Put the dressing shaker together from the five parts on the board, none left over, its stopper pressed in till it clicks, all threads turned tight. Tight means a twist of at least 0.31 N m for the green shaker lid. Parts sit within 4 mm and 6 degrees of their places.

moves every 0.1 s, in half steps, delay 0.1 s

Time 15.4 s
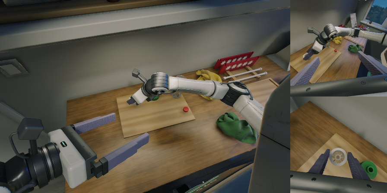C554 R488643356459584537567500574059e589604332 L490589291569544557572465440128e411588191

R605450523499536497500
R605450523500536500500
R603450522500532500500
R599452522501528498500
R587458519501524498500
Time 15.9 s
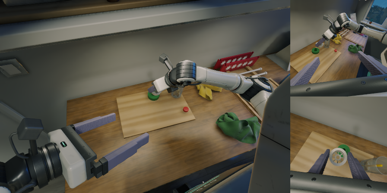C554 R517629363472584548587501549059e606598333 L490589291569544557572465440128e411588191

R571466515502518501500
R549476510500510500500
R530484507501506498500
R513494505
hold
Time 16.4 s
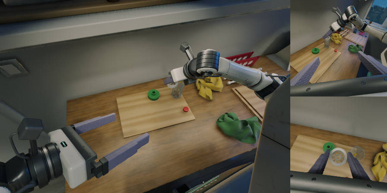C554 R534621366480583552593500536059e617594331 L490588291569544557572465440128e411588191

hold
R500500500
R504500502
R515500515
R530500529497500501500
R545502544
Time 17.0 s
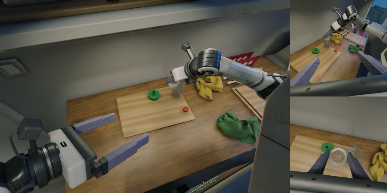C554 R535621368480583552593500536059e619594331 L490589291569544557572465440128e411588191

R553502550
R548508543498500499500
R534512534
R518514521
R509516509
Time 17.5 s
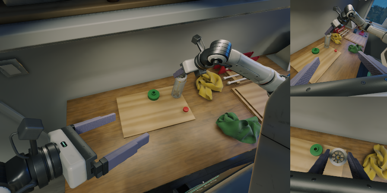C554 R547623379480584550593501536059e628594327 L490588291569544557572465440128e411588191

R504522502
R502526501
R500524500
R498518499
hold
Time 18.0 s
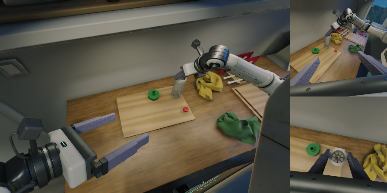C554 R548628380480584550593500536059e630596326 L490589291569544557572465440128e411588191

hold
hold
R500500500500500500510
R500500500500500500509
hold
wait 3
